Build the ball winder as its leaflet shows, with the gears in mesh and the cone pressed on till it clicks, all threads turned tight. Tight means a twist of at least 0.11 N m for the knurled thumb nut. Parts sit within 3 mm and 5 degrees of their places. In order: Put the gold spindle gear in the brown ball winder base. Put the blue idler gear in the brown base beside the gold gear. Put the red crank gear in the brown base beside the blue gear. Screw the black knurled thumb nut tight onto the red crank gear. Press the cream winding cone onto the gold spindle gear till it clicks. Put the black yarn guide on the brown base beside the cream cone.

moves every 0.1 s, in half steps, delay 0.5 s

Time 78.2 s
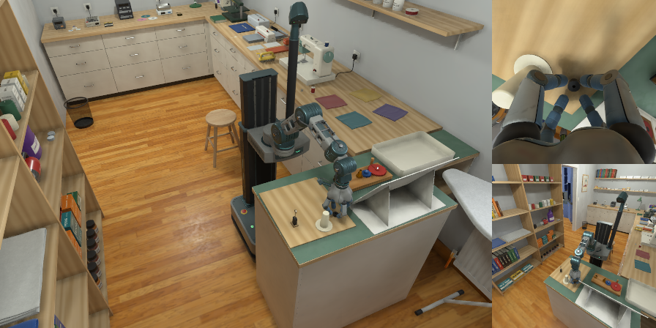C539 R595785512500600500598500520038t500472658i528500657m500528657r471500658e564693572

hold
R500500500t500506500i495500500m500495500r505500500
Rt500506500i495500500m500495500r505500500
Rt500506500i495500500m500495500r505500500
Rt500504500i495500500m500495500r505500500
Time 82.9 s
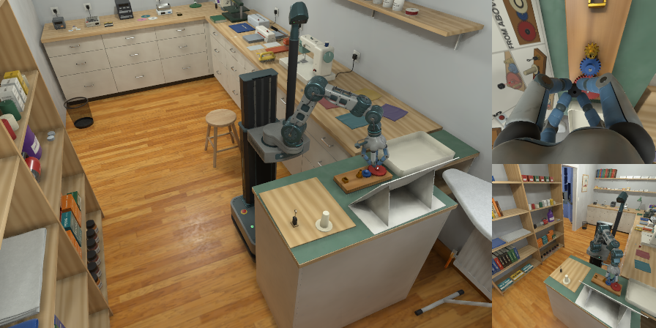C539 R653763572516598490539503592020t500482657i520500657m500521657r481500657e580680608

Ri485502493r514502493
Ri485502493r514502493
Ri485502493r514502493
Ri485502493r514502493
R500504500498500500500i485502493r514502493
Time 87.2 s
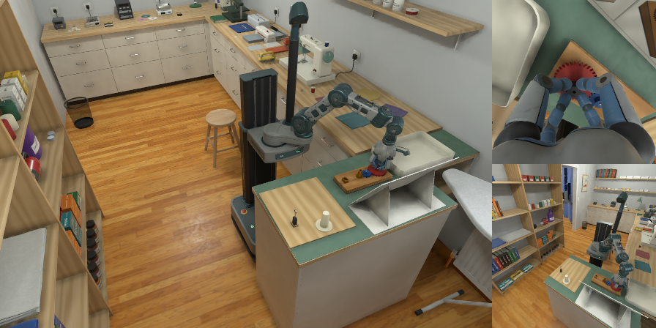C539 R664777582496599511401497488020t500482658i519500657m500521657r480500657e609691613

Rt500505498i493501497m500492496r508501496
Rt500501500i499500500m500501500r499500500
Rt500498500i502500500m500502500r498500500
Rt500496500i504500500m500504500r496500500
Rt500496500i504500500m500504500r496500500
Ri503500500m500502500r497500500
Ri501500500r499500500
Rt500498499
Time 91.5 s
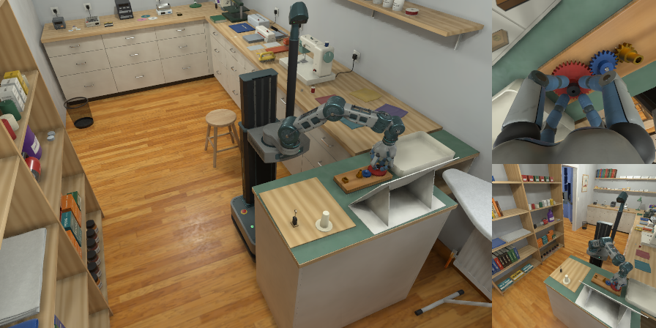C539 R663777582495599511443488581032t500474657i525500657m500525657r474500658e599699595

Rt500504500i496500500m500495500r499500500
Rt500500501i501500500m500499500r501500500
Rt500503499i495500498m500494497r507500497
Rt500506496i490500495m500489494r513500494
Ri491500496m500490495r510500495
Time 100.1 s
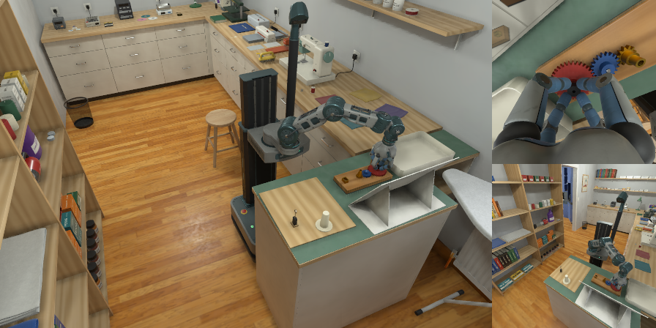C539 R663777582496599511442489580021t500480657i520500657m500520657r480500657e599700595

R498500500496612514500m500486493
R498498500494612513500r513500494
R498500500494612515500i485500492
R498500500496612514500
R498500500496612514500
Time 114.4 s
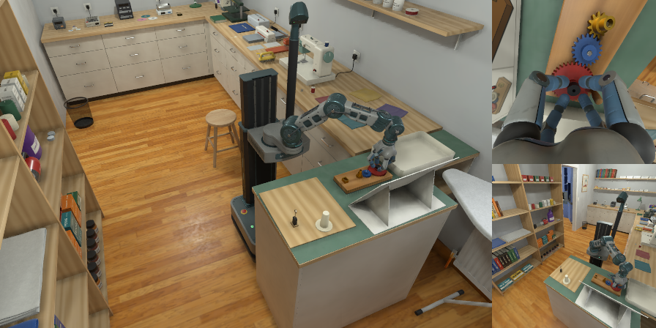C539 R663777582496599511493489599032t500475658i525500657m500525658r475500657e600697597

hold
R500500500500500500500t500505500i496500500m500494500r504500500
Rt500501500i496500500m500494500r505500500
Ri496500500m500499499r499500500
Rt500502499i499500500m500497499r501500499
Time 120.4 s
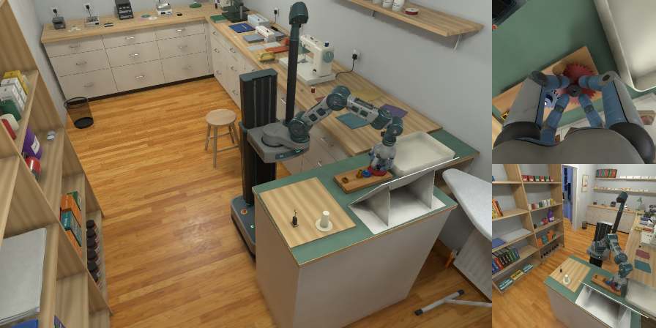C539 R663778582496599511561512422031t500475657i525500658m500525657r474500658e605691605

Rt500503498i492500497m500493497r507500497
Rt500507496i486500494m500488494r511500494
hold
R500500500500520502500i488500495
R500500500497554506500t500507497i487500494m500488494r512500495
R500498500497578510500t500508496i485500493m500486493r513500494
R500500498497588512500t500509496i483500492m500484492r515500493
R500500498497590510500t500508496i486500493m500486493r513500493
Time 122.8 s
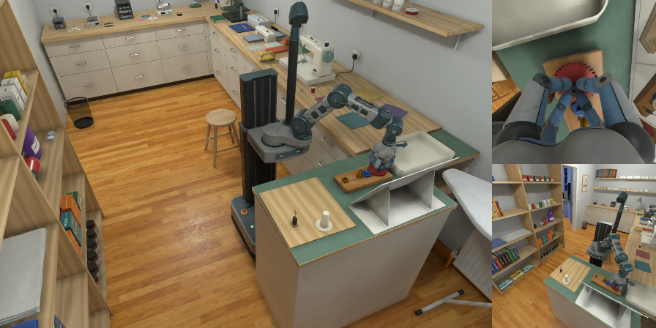C539 R663778582496599511440507420020t500480657i520500658m500519657r481500658e607691610

Rt500499500m500501500
R500500500500492500500r499500500
R500498500503456494500m500501501
R500498500503418490500
R498496498505400489500m500501500
R500496500505396489500
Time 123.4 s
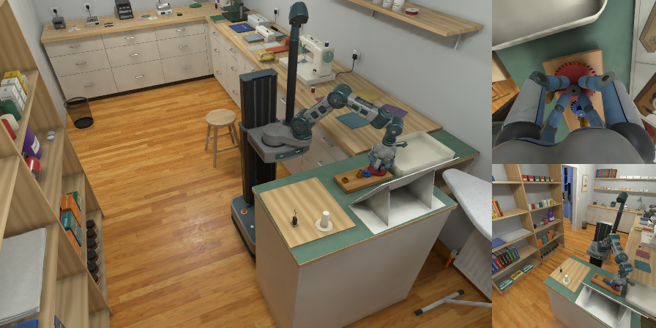C539 R663778582496599511440506420029t500475657i525500658m500524657r476500658e607691610

R500496500505394489500
R500496500506394487500
R500498500506394487500
R500502500505394489500
R500504500503394488500
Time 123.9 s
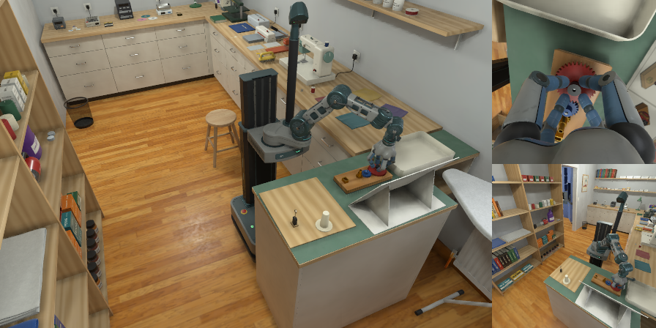C539 R663777582495599511495511401031t500475657i526500658m500525658r475500658e607691608

R500504500504396486500
R498502500505396489500
R498502500505402490500
R500504500503438492500
R500500500500476496500
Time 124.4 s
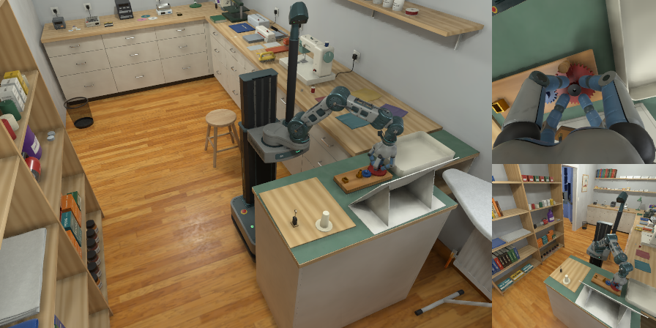C539 R663777582495599511581511442031t500475657i526500658m500525657r475500658e605692605

R500498500
Rt500505500i494500500m500496500r506500500
hold
Rt500505500i494500499m500496500r506500499
Rt500505500i494500499m500495500r506500499
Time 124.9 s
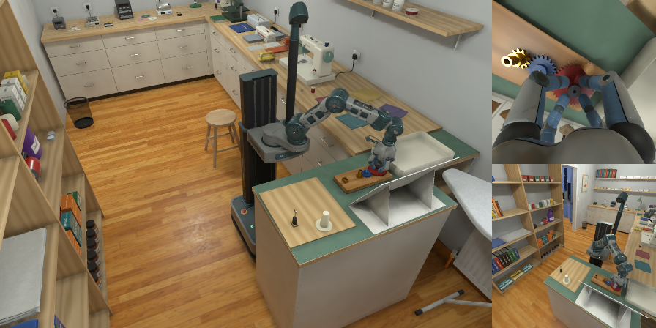C539 R663778582496599511599503514031t500475657i526500658m500525657r475500658e603693602

Rt500505500i499500499r501500499
Rt500502499i495500498m500497499r505500498
Rt500505496i489500495m500491495r511500495
Rt500509494i483500492m500485492r516500492
R500500500500508502500
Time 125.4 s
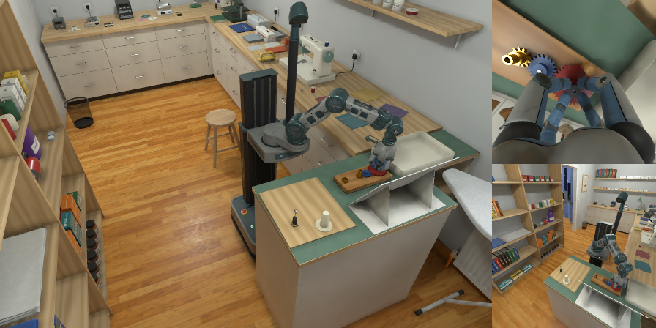C539 R663778582496599511599503515022t500480658i521500658m500522657r480500658e603693602

R500500500499544506500i484500492
R500500500497582510500
R500498500495602511500
R500498500495606511500
R500500500495608511500
R500500500497608512500
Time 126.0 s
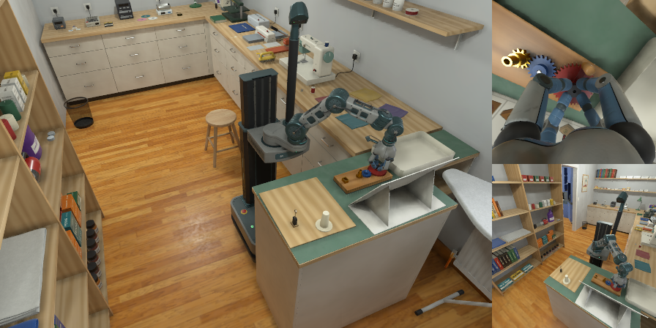C539 R663778582495599511600504508019t500482657i519500658m500520657r481500657e603693602

R500500500497606512500
R500500500494606513500
R500500498494608513500
R500502498494608513500
R498500498495608511500
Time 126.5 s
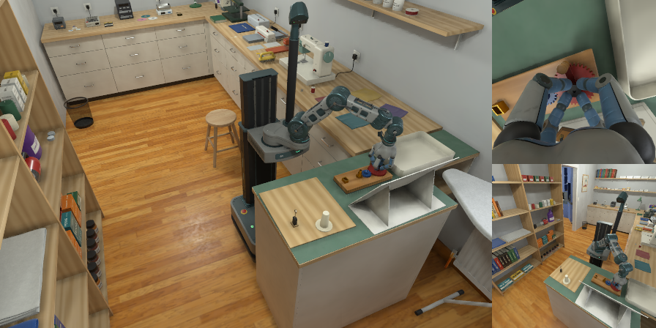C539 R663778582496599511566511426019t500481656i520500658m500520657r482500657e605692605

R500502498495600511500
R500502498497566508500
R498502498
hold
hold
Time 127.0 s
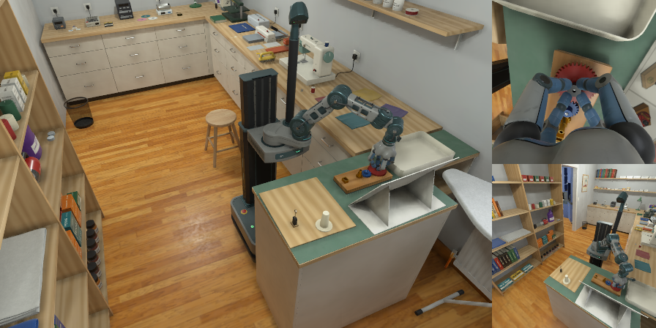C539 R663778582495599511475510404020t500481656i520500658m500520657r481500657e607691608

Rt500504498i492500496m500493497r508500497
Rt500501500i499500500m500501500r499500500
Rt500498500i502500500m500502500r498500500
Rt500496500i504500500m500504500r496500500
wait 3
Ri502500500r498500500
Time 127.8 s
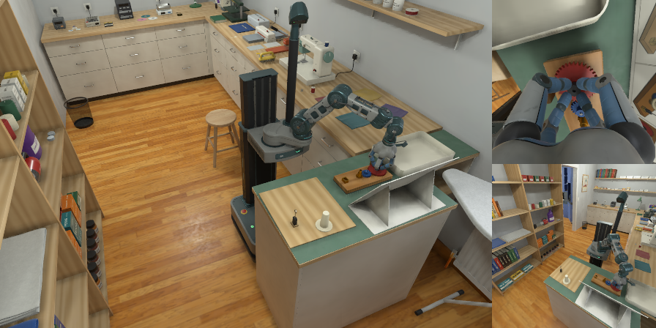C539 R663778582496599511441507420020t500480657i520500658m500520657r481500657e608691610

R500500500500478498500t500499500m500501500
R500498500503438492500
R500498500505410489500t500499501
R500496500505400489500t500499501m500501501
R500496500503398488500
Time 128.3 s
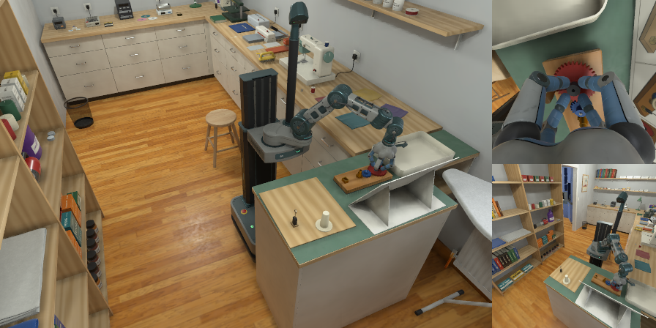C539 R663778581495599511440506420028t500477657i524500658m500524657r477500657e608691609

R500496500503398488500
R498496500505398489500
R500498500505398489500
R500500500505398489500
R500500500505398489500
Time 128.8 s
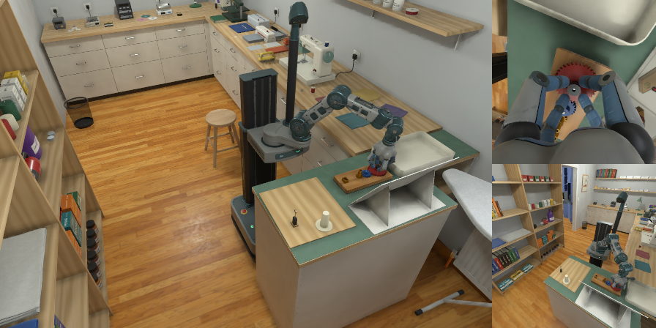C539 R663777582495599511503512401031t500475658i525500658m500525657r475500658e606691608

R500500500505398489500
R500500500505398489500
R500500500505400489500
R498502500503400488500
R498502500503398488500
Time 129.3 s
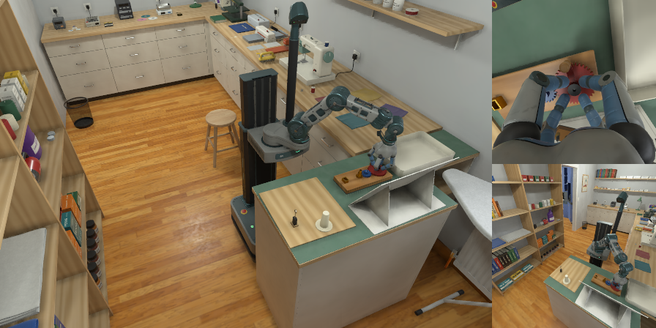C539 R663777582495599511583510445031t500475658i526500658m500525658r475500658e604692605

R500502500505398489500
R500504500505398489500
R500504500505398489500
R500502500503422490500
R500502500503462494500
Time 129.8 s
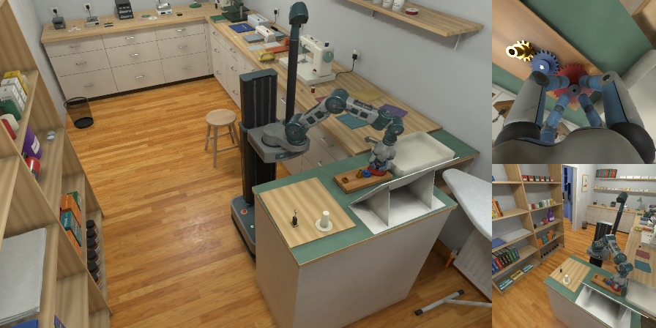C539 R663777582495599511594500535031t500475658i525500658m500525658r475500658e603693601

R500500500500490498500
hold
Rt500505500i495500500m500494500r505500500
hold
Rt500506500i494500500m500494500r505500500
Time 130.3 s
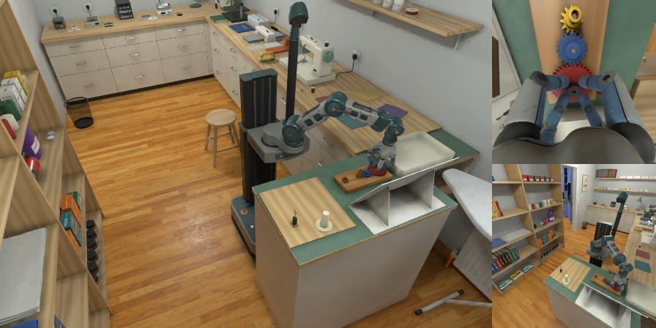C539 R663778582495599511538491592031t500475658i525500658m500525658r475500658e601696598

Rt500506500i494500500m500499499r501500500
Rt500502499i497500499m500495498r504500499
Rt500505496i491500495m500488494r510500495
Rt500507496i489500494m500485494r513500494
Rm500487494
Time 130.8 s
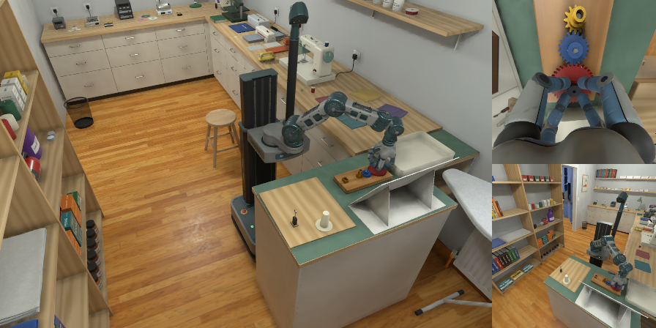C539 R663778582496599511537491593024t500479658i522500658m500522658r478500658e601696598

R500500500500522502500r511500495
R500500500497562508500
R500500500497590512500t500507497i489500495m500487494r512500495
R500500500495600511500
R498498500495602511500i488500494m500487494r511500495
R498498500495604511500t500508496i486500493m500486493r512500494
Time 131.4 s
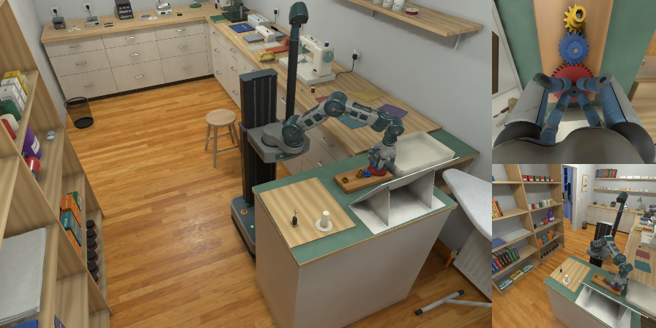C539 R663778582496599511537491593021t500481657i520500658m500521658r480500657e601696598

R500500500497604512500t500509496i484500492m500483492r515500493
R500500500497602512500
R500500500497602512500t500507497i488500494m500487494r511500495
R500500500494604513500t500508496i486500493m500485493r513500494
R500500500494604513500t500510495i485500492m500484492r514500492
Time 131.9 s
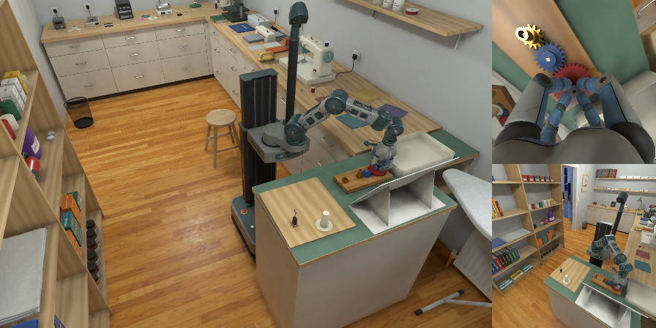C539 R663778582496599511591499542021t500481657i520500658m500521658r480500657e602693601

R500500500497604512500i484500492r514500493
R498500500497604512500t500508496i488500494m500487494r511500494
R498500500495602511500i486500493m500486493r512500494
R500500500495604511500t500510495i484500492m500484492r513500493
R500500498495604511500r513500494
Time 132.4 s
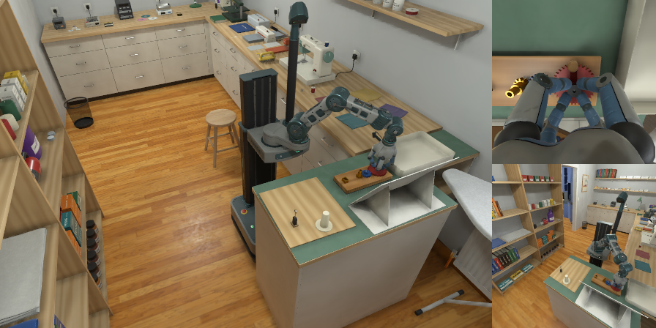C539 R663778582496599511587509452020t500481657i520500657m500520658r481500657e604692604

R500500498497602512500t500507497i487500494m500487494r510500495
R500500498497604512500t500508496i486500493m500486493r512500494
R498500500497582510500t500510496i485500493m500485493r514500494
R500500500497542506500t500511495r515500493
Rt500509496i488500494m500489495r512500494
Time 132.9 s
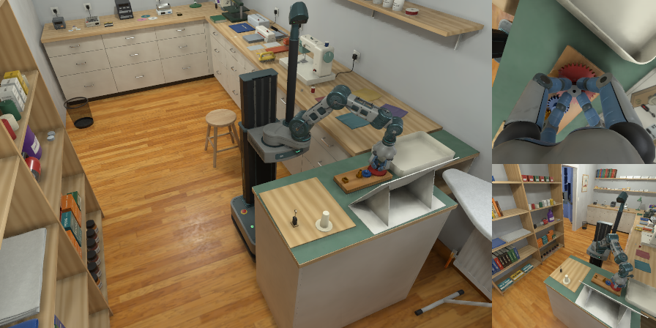C539 R663778582496599511511512401019t500481657i520500657m500519657r481500656e606691607

Rt500509496i487500494m500487494r513500494
Rt500510495i486500493r514500493
Rt500508496i489500495m500490495r511500495
R498500500t500503499i496500499m500497499r504500499
Rt500499500i501500500m500501500r499500500
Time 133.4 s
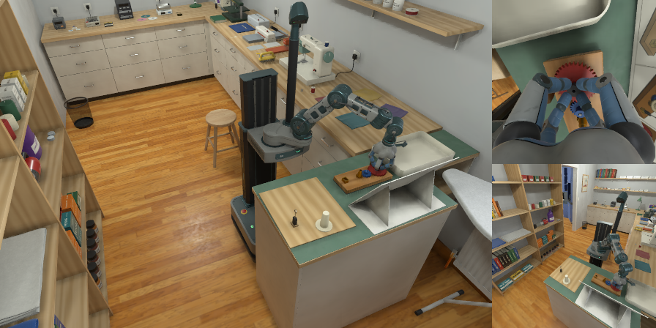C539 R663778582496599512441507419019t500481657i519500657m500519657r481500657e607691609

Rt500497500i503500500m500503500r497500500
Rt500496500i504500500m500504500r496500500
R500500500
Rm500503500r498500500
Rt500499500r498500500
R500500500500492500500i501500500m500502500
R500498500503456494500t500499500i501500500
